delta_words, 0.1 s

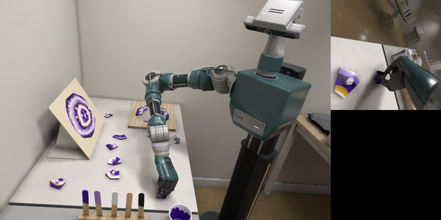R 62 684 620, -23 95 -20, 65 0 -76, 0, tips 15 36 124, 16 59 125, 6 44 70, -10 40 62, -21 39 56. Base. Camera 1512, 5 47 88, 99 -10 0

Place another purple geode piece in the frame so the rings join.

R up 30 away 3 tipaway 0t501511496i502491497m500500497r500500497l500501498 B500500500
